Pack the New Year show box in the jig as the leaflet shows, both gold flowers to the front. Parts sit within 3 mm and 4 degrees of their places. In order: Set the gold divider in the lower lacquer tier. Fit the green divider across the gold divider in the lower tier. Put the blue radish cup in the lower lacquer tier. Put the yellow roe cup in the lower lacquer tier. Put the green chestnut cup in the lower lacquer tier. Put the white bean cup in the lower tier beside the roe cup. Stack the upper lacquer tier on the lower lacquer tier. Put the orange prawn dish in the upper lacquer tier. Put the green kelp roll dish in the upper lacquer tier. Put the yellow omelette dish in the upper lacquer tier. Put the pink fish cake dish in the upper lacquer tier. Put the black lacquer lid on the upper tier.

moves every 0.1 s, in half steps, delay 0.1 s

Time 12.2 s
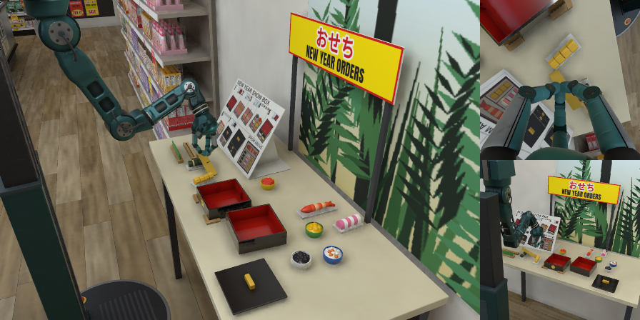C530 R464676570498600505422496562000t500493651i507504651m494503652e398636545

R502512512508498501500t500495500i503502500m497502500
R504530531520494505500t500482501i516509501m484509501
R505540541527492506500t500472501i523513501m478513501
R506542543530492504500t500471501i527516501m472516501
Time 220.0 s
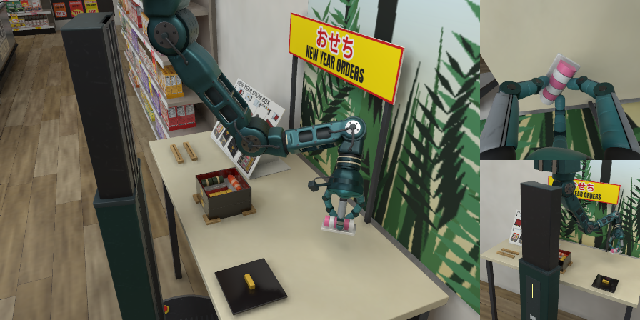C530 R564668458501600500535500594030t500472652i518510650m482511650e506621488

R495494489
hold
R500500502500500502500
hold
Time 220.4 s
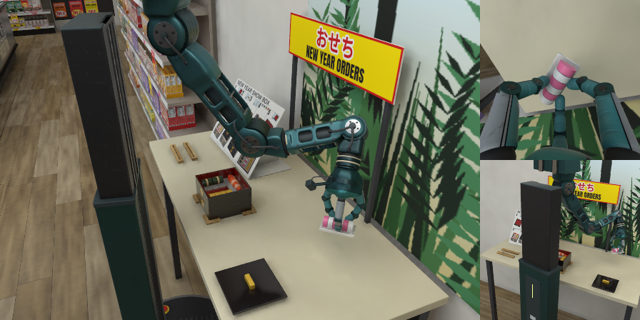C530 R564668457500600500537500593030t500472652i518510650m482511650e506621487

hold
B498500504
B493500512
B488500522
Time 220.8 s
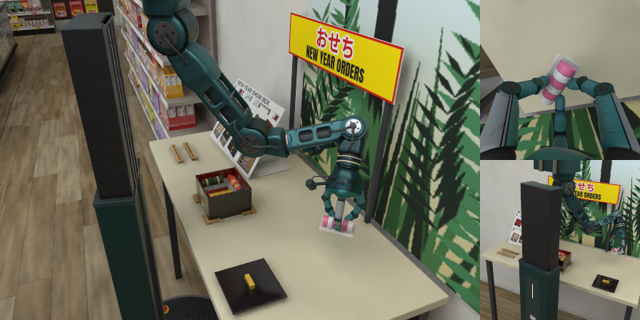C530 R564668458500600500536500593030t500472652i518510650m482511650e506621488

R498498502 B484500531
B479499539
R498498502 B475499547
R498498502 B471498554
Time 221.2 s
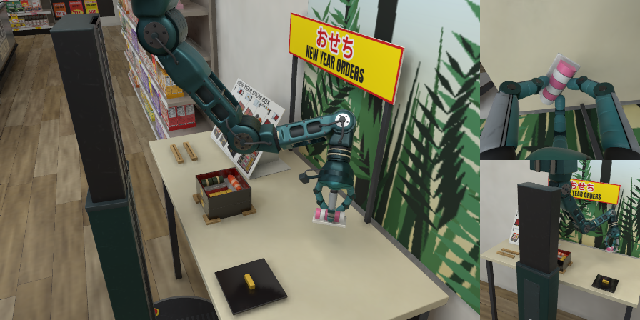C530 R559668469500600500527500596030t500472652i518510650m482511650e500621492

B468498560
B464498566
B461497569
R498498500 B459497575
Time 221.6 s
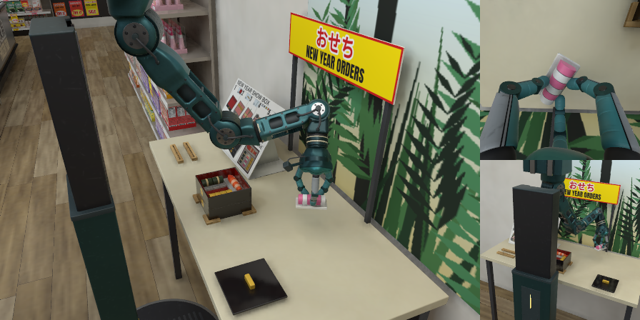C530 R546668491500600500506500600030t500472652i518510650m482511650e482621502

B457497578
B456496580
B455496582
B455496581
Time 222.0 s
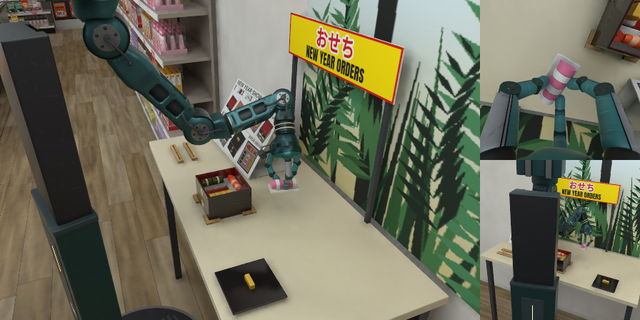C530 R528667510500600500485500599030t500472652i518510650m482511650e466621507

B455496580
B455496580
B456496577
B458497574
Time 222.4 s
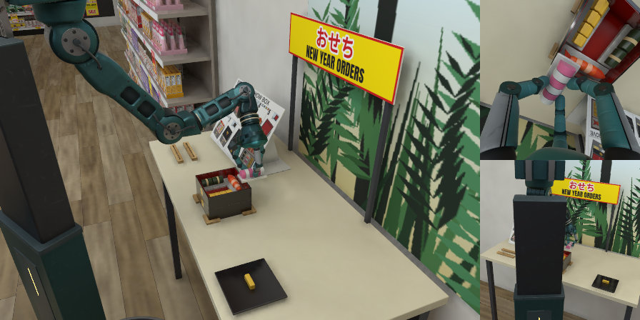C530 R503667527500600500461500592030t500472652i518510650m482511650e443621508

B461497570
B463497566
R502502500 B466497561
B469498554
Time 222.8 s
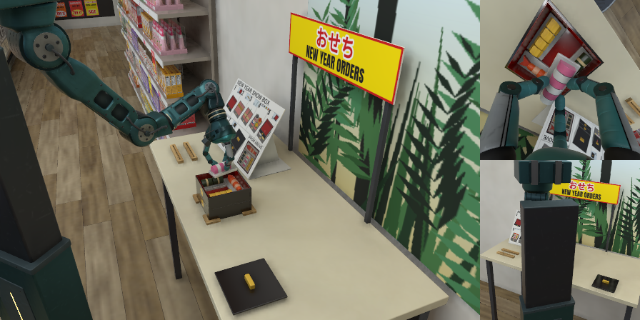C530 R478667535500600500442500582030t500472652i518510650m482511650e424621504

B473498547
B478498540
R502500500 B482498532
B486499524
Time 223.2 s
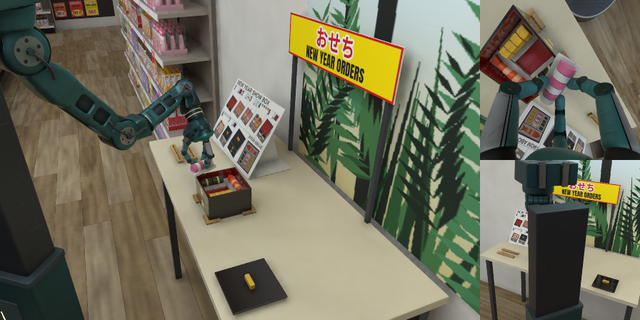C530 R461667538500600500432500573030t500472652i518510650m482511650e411621499

B491499516
R504500501 B496499509
hold
hold
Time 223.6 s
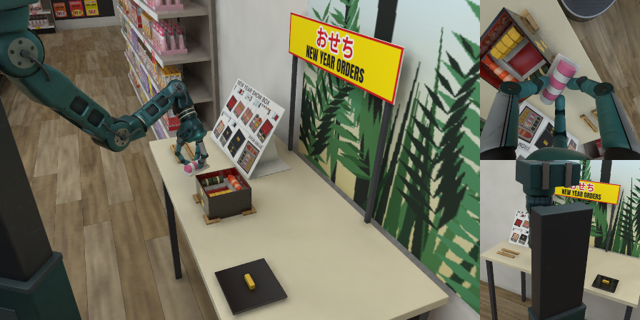C530 R457667537500600500429500570030t500472652i518510650m482511650e407621497

hold
hold
hold
hold
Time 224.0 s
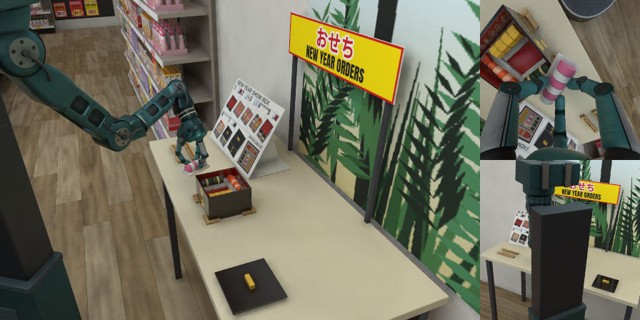C530 R457668538500600500429500570030t500472652i518510650m482511650e407621497

hold
R500500500
hold
B500500500
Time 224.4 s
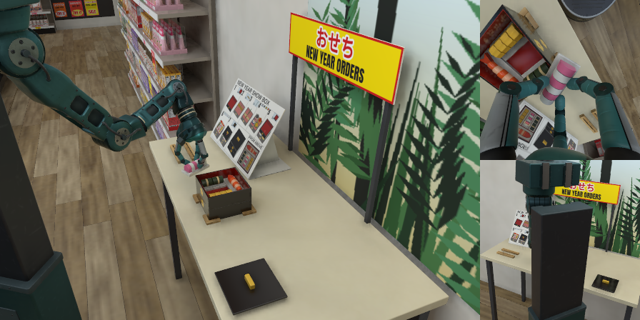C530 R457668538500600500429500570030t500472652i518510650m482511650e407621497

R511498493500506500500
R528498484500514500500
R541498477500522500500
R548500474500530500500
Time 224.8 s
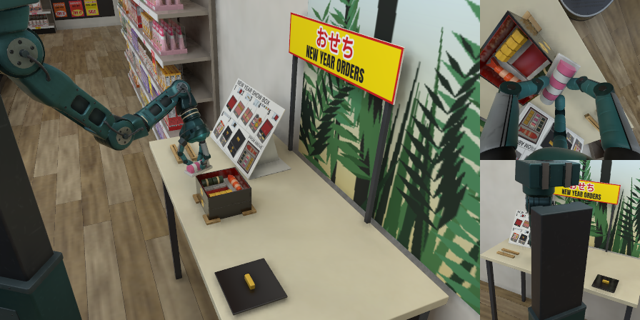C530 R461667536500600500434500575030t500472652i518510650m482511650e408620497

R548506474500534500500
R548512476500534500500
R543516477500530500500
R541520477500526500500
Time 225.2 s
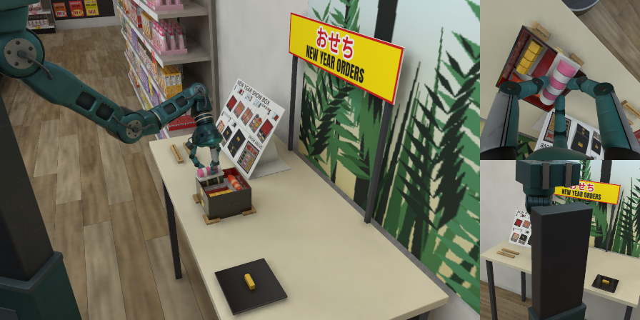C530 R472670530500600500456500590030t500472652i518510650m482511650e419613498

R526516483500516500500
R511506493
hold
hold
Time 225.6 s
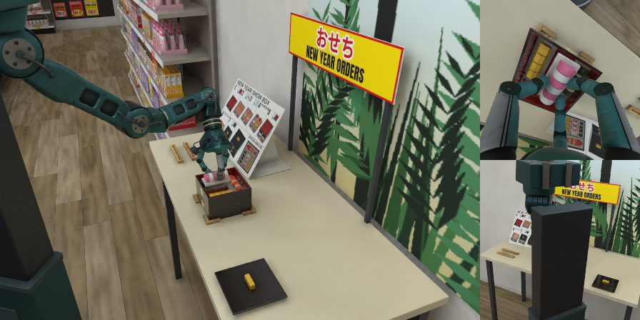C530 R476672528500600500463500593030t500472652i518510650m482511650e422611498

hold
hold
hold
R500498498
hold
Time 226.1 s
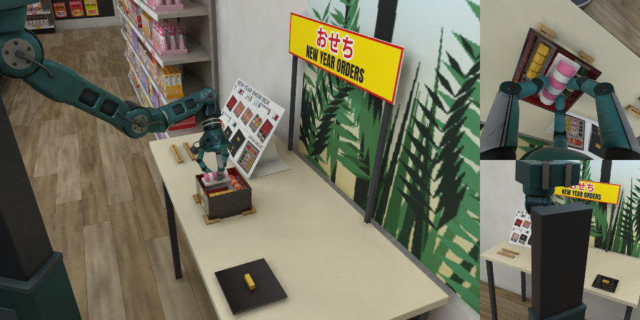C530 R476672528500600500463500593030t500472652i518510650m482511650e422611498

hold
R498514500
R498530500
R498538500500502500500
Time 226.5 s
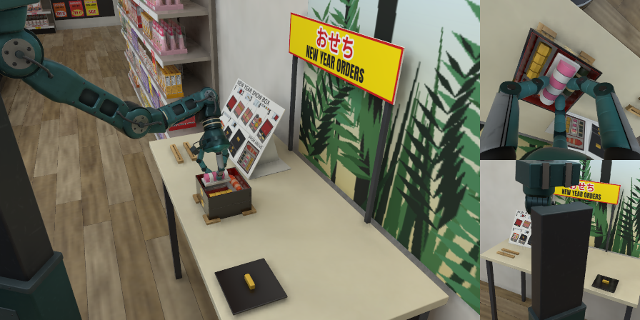C530 R476674528500600500463500593030t500472652i518510650m482511650e422611498

R500538500
R500536500
R500532500
R500524500
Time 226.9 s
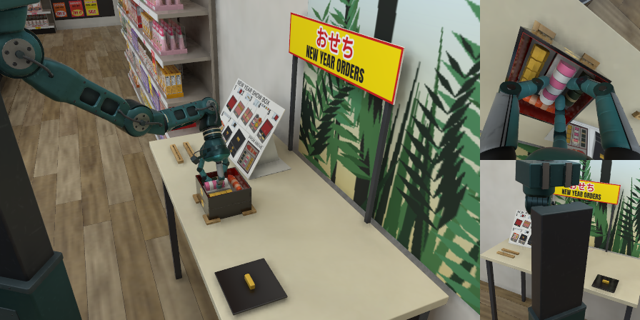C530 R476681528500600500464500593030t500472652i518510650m482511650e423610499

R500518500
hold
hold
hold
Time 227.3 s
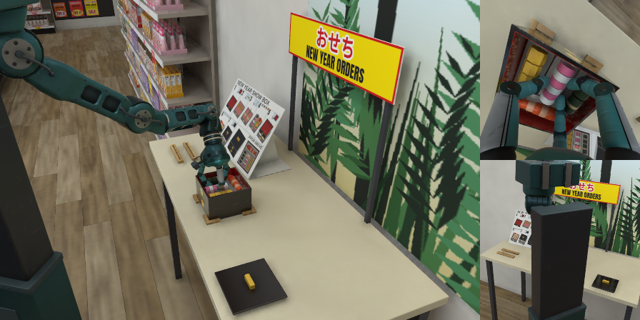C530 R476685528500600500464500593030t500472652i518510650m482510650e424608500

hold
Rt500507498i498499499m503498499
R500502498t500503499i503502501m497502501
Rt500499500i507504502m493504502
Ri507504502m493504502
Ri507504502m493504502
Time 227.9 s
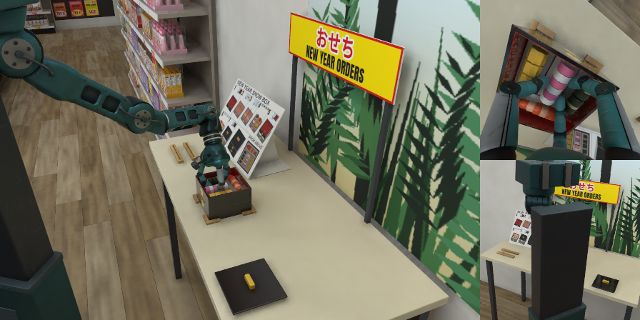C530 R476685527500600500463500593036t500471652i522513651m478513652e424608500

hold
Rm499501500
hold
hold
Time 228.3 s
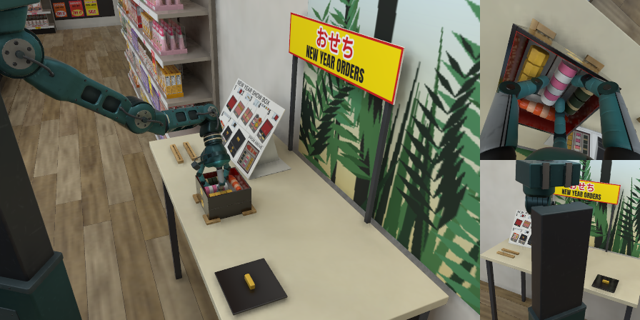C530 R476686527500600500464500593043t500470652i526515653m474515653e424608500

R500496500
R500474500
R500452500i500500499
R498442500i499499500
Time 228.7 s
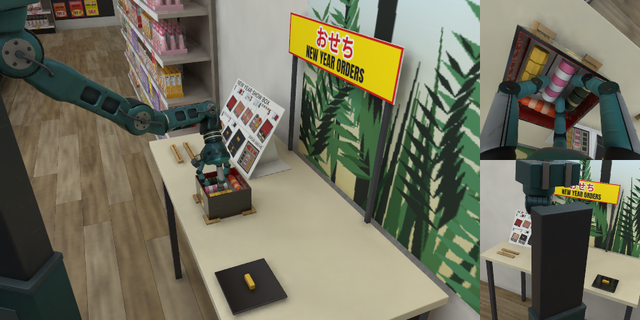C530 R476680527500600500464500593044t500470652i527515653m474515653e423610499

R498444500
R500464502
hold
hold
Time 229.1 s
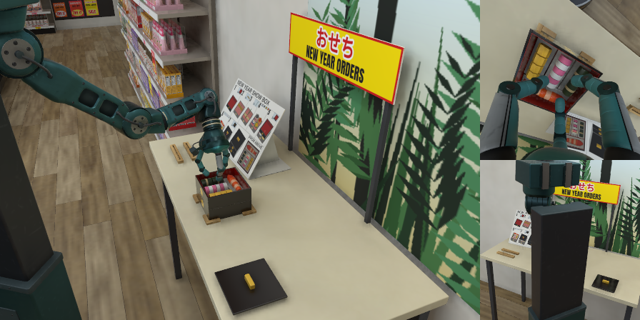C530 R476672527500600500464500593043t500470652i526515653m474515653e422611498

hold
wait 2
Rt500510501i498499502m502499502
Rt500528500i498499506m503498506
Rt500548493i492495508m508495508
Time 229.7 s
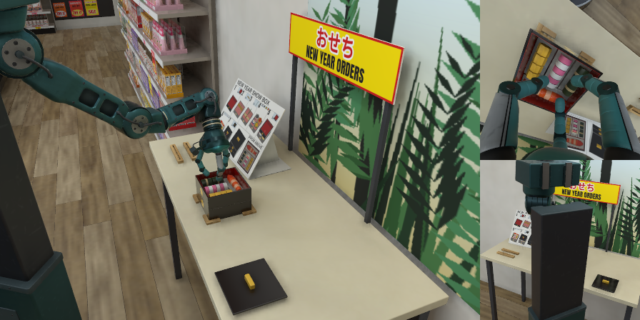C530 R476673528500600500463500593042t500472653i526515653m474515653e422611498

Rt500551485i491495506m510494506
Rt500536484i491495503m509495503
hold
Rt500507494i496498500
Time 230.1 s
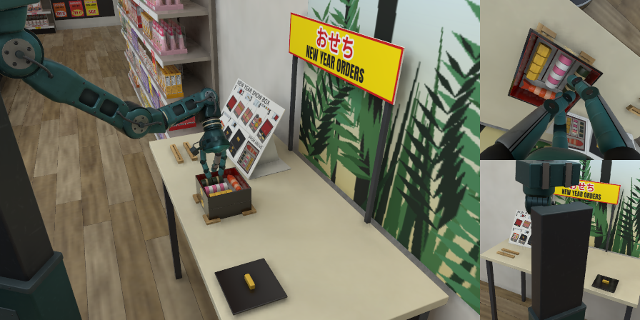C530 R476673528500600500463500593029t500526643i519511662m481511661e422611498

Rt500505496i498499500
R500500502500500498500
R495502520504500484500
R491504537510500473500
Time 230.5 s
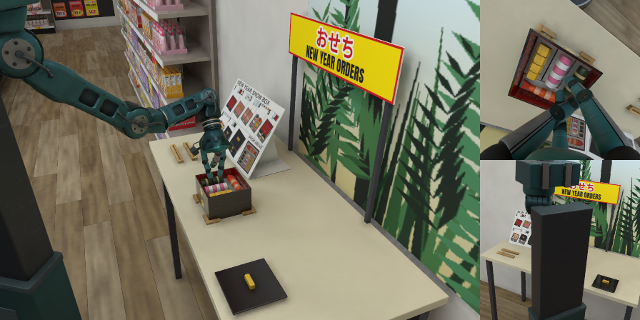C530 R476672528502600501464500593031t500535635i516509662m484509661e420613498

R488506545512500467500
R490508543512500469500
R492516529509500479500
R498522512
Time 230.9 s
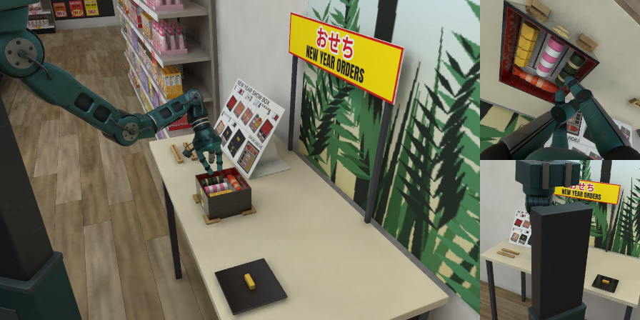C530 R474674538524597509463500593031t500535635i516509662m484509661e412618498

R502520502
R502512500
hold
hold
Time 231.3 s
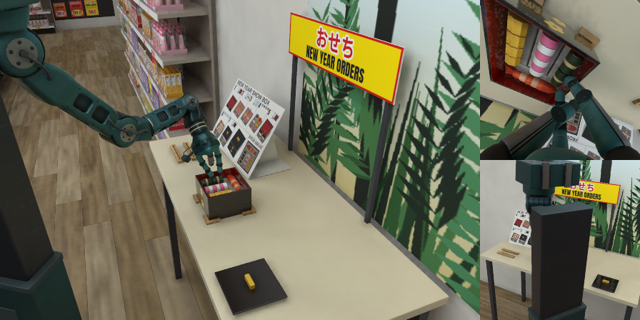C530 R474677538525596510464500593031t500535635i516509662m484509661e412618498

hold
R500500498
R503502496
hold
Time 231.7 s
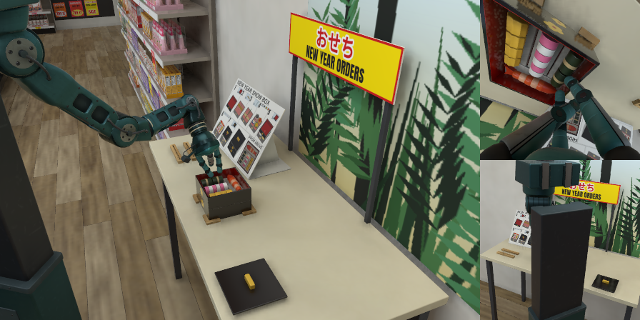C530 R474678538525596510464500593031t500535635i516509662m484509661e412618498

R500500498
hold
hold
R500484500
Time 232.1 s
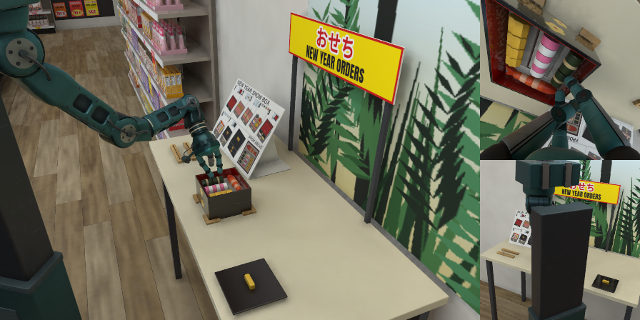C530 R474678538525596510464500593031t500535635i516509662m484509661e412618497

R500468500
R500460500
R501462494502502498500
R508472469507512495500
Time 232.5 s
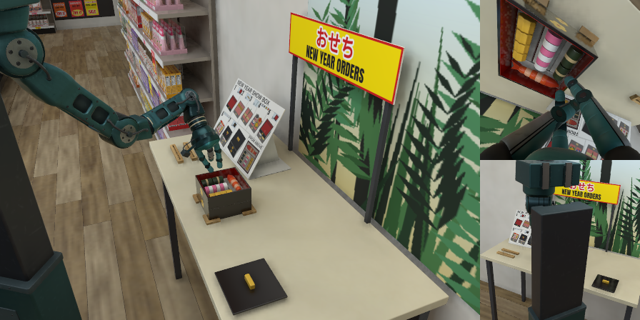C530 R475671538525596510464500593031t500535635i516509662m484509661e412618497

R514482441515526490500
R519488420522536485500
R521492414528542484500
R521494414532548484500
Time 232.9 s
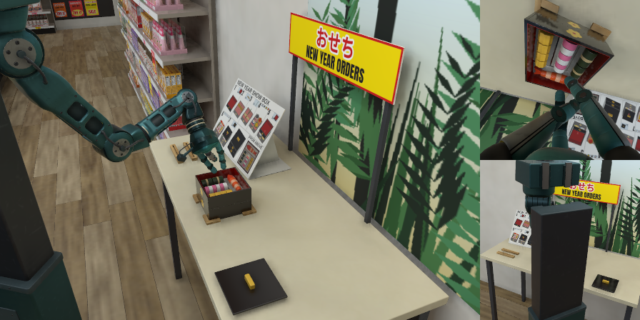C530 R479667522538591517487487598031t500535635i516509662m484509661e408626485

R521496418532548484500
R518500424534548486500
R518502428536548489500
R518500428536546489500
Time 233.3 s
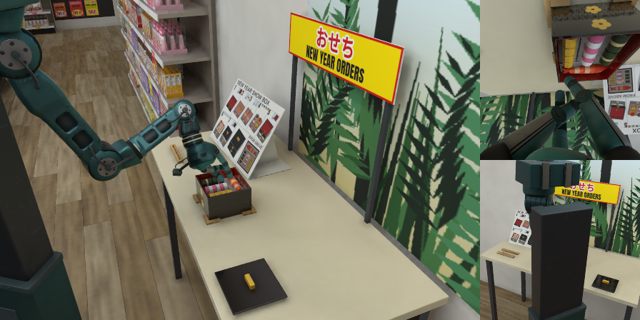C530 R483666507553582523516464592031t500535635i516509662m484509661e404631475

R518500428538544491500
R518502428539546493500
R519502430541546495500
R519504430541544497500
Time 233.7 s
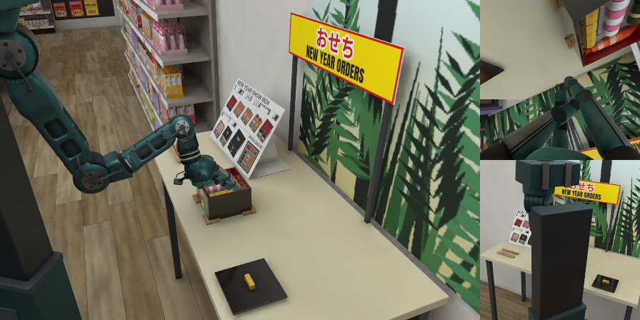C530 R488666492566571524541439568031t500535635i516509662m484509661e400634466

R519506430542542500500
R517512432542540504500
R517516432544540504500
R517520432546540506500
